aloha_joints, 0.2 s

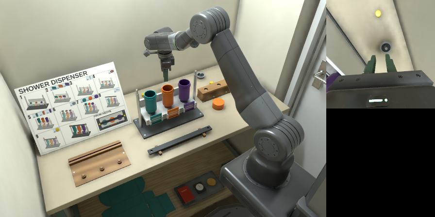R joints -7 57 55 0 68 125, 711 18 115, -1 0 -100, 89 -46 0, 26. Torso joints 511. Base. Camera -230 614 907, 63 -39 -67, -54 -84 -3
[-0.128, 0.989, 0.964, -0.001, 1.194, 2.175, 0.24, 0.511, 0.000, 0.000, 0.000]

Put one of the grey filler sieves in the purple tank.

[-0.112, 1.062, 0.920, -0.004, 1.157, 2.132, 0.24, 0.511, 0.000, 0.000, 0.000]
